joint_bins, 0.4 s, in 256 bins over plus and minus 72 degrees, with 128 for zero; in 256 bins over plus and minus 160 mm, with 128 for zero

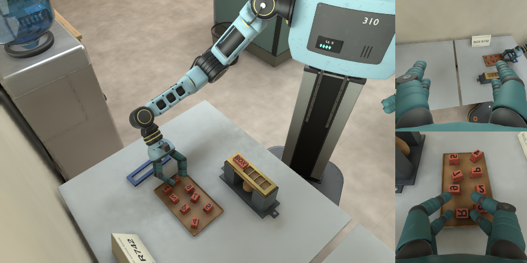R joints 14 32 10 66 73 -85 2, 498 -360 47, 30 64 -71, 91 -42 0, 30, tips 19 -23 131, 19 24 131, -19 24 131, -19 -23 131. L joints 64 64 -27 135 -98 81 -58, 449 158 472, 66 -44 -61, -54 -84 1, 112, tips 19 66 131, 19 -66 131, -19 -66 131, -19 66 131. Torso joints 710. Base. Camera 926 -16 882, -57 -33 -75, -44 89 -6

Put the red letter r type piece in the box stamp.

128 128 128 127 128 128 127 70 128 128 128 128 128 128 128 128 128 128 128 128 128 128 128 128 128 128 128 255 128 128 128 128 128 128 128 128 128 128 128 128 128 128 128 128
